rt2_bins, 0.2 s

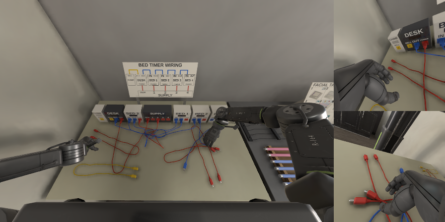R 410 -272 54, -10 -10 -99, -71 71 0, 27, tips 13 19 104, 17 59 105, 3 59 105, -11 59 102, -23 62 91. L 360 380 133, 10 -10 -99, -71 -71 0, 28, tips 13 -19 104, 17 -60 105, 3 -59 105, -11 -60 102, -23 -62 91. Base. Head 0 50. Camera 130 1 705, 64 0 -77, 0 -100 0

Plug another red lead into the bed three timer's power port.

0 115 117 127 128 128 134 167 128 128 128 128 128 128 128 128 128 128 128 128 128 128 128 128 128 128 128 128 128 168 128 128 128 128 128 128 128 128 128 128 128 128 128 128 128 128 128 128 128 128
